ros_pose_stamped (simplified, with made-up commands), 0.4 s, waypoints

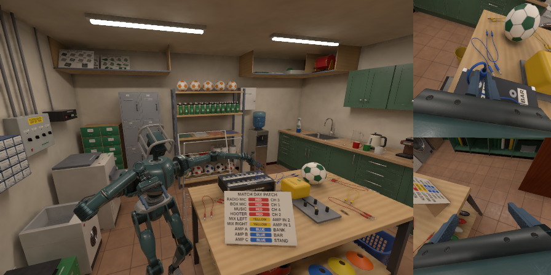R 412 -198 333, 72 7 -70, 10 -100 -1, 110. L 360 928 178, 34 76 -56, 92 -40 0, 12. Base. Camera 1168 -554 862, -71 67 -23, 69 72 -1
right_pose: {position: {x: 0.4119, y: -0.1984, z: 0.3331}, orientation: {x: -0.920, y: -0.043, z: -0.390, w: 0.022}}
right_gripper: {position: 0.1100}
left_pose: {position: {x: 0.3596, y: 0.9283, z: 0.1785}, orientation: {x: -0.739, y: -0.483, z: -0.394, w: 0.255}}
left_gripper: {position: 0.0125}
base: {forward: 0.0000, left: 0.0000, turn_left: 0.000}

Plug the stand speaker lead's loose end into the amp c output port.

right_pose: {position: {x: 0.4119, y: -0.1985, z: 0.3331}, orientation: {x: -0.920, y: -0.043, z: -0.390, w: 0.022}}
left_pose: {position: {x: 0.3607, y: 0.9287, z: 0.1723}, orientation: {x: -0.740, y: -0.483, z: -0.394, w: 0.254}}
left_gripper: {position: 0.0000}
